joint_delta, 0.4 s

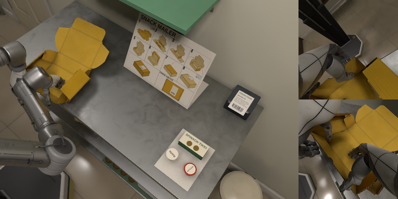R joints 32 34 -65 115 29 -73 50, 490 -50 884, -24 -3 -97, 84 49 -23, 104, tips 9 -10 133, 25 113 135, 6 109 136, -11 113 131. L joints 52 34 -79 115 71 -86 -90, 451 71 894, 37 0 -93, 93 0 37, 34, tips 15 -26 134, 25 -76 135, 7 -76 135, -12 -77 131. Torso joints 873. Base. Camera 278 -821 1872, 41 33 -85, 62 -78 0

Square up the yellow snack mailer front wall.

R506495498483526496494499t500500501i500499500m500517498r500500500 L507560591597590487687530t497516500i500483500m500483500r500484500 T499 B500500500
